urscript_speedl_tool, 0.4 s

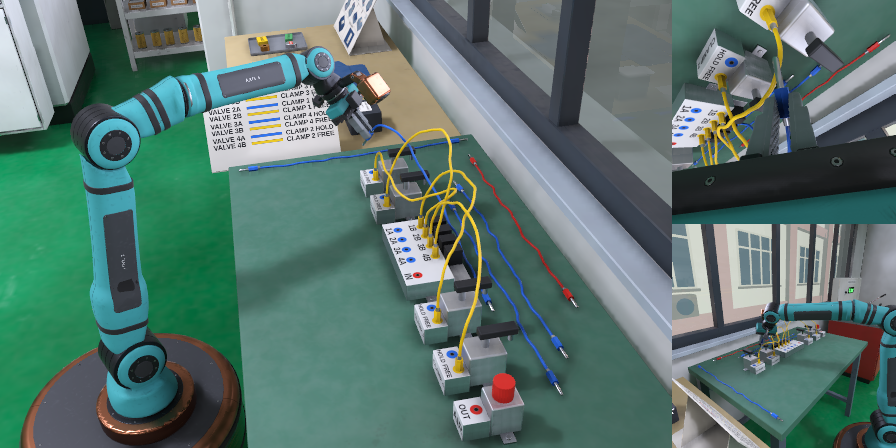R 29 802 1633, 56 82 -8, 40 -18 90, 11. Base. Camera 1001, -4 55 83, 100 7 0

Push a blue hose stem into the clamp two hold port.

speedl(in_tool([-0.005, -0.128, 0.112, -0.28, -0.74, -0.65]), a=5)
rq_move(255)
set_base([0.000, 0.000, 0.000])
